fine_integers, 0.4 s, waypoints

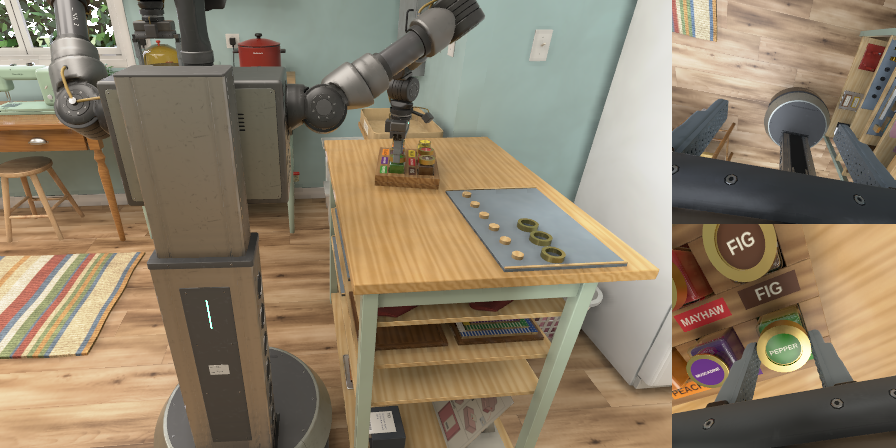R 363 -503 927, 0 0 -100, -95 31 0, 50. L 536 236 1181, 0 0 -100, 0 -100 0, 110. Base. Camera -893 -234 1390, 87 -5 -49, -6 -100 1
36287,-50322,92738,18420,-25418,-18,5018,53574,23588,118099,31412,-2,-16,11000,0,0,0

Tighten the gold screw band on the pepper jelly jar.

36292,-50335,92646,5759,-30886,29,3797,53552,23555,118118,31413,-3,-7,11000,-2,8,-5
